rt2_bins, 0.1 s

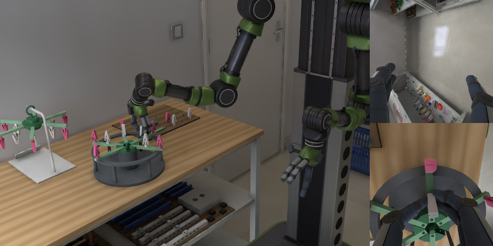R 510 -482 132, -4 9 -100, -5 99 9, 5, tips 0 -12 144, 12 11 146, -12 10 146. L 432 221 124, 71 0 -71, -71 0 -71, 126, tips 0 75 145, 12 -74 147, -12 -74 147. Base. Camera 1574 922 955, -62 -67 -41, -71 70 -5

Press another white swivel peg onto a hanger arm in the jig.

0 128 128 128 128 128 128 255 128 128 128 128 128 128 128 128 128 128 128 128 128 128 128 0 128 128 128 128 128 128 128 128 128 128 128 128
